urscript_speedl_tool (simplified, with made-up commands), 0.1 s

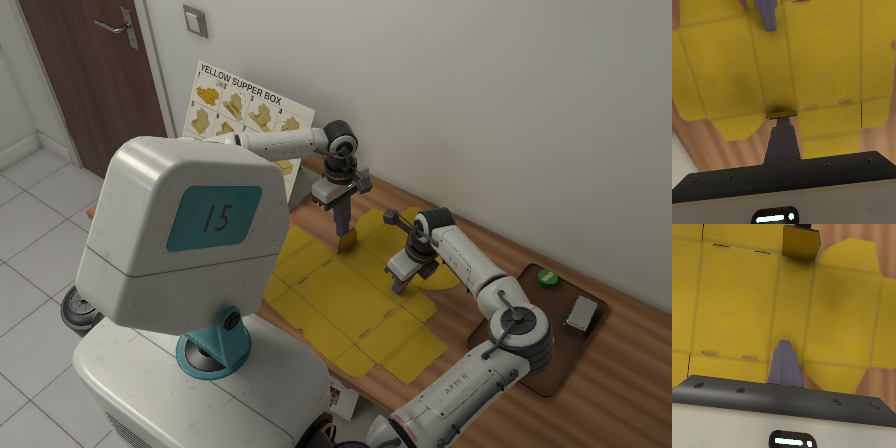R 141 1047 816, -17 97 20, 74 -1 68, 0. L 19 1008 946, 4 100 -4, -73 0 -69, 0. Base. Camera 1064, 0 72 69, 100 0 0

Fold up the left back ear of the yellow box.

right: speedl(in_tool([0.000, 0.000, 0.000, 0.00, 0.00, 0.00]), a=5)
right: rq_move(255)
left: speedl(in_tool([0.095, 0.000, 0.094, 0.04, 0.55, 0.01]), a=5)
left: rq_move(255)
set_base([0.000, 0.000, 0.00])
